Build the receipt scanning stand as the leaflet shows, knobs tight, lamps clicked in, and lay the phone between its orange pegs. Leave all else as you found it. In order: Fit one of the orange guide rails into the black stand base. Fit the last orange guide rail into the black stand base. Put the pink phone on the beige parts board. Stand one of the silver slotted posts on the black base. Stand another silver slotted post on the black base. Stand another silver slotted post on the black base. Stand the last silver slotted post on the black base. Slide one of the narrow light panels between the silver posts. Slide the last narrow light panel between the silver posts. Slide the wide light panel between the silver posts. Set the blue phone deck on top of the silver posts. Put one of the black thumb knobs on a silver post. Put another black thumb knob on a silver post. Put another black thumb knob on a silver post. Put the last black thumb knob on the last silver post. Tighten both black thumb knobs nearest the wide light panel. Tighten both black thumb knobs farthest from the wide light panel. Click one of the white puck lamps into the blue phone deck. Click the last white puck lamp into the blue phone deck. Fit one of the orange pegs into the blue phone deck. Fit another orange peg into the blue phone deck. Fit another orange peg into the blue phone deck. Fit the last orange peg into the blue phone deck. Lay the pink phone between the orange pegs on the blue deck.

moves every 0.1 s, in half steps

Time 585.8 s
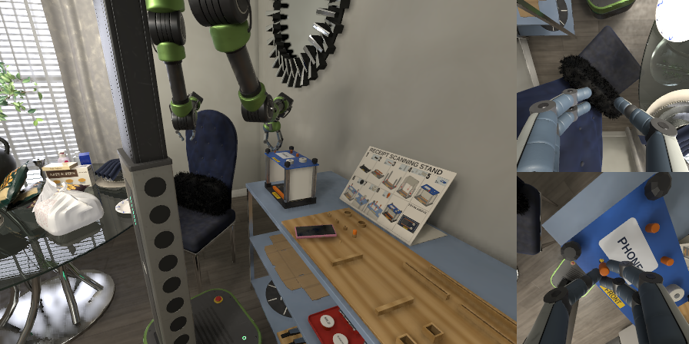C521 R521589567511599498597489479000t500490645i512513647m488502644e499529485 L392586630500600500402500479033t500525645i512475646m488475647e414546549

R498512496
hold
R500502497
hold
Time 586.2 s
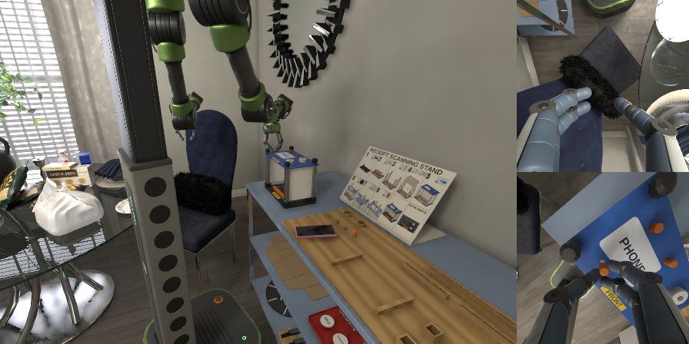C521 R521590567511599498597489480000t500490645i512513647m488502644e499529484 L392587631500600500402500479033t500525645i512475646m488475647e414546549

hold
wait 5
R497496497499500499500
R497494497
R497498497
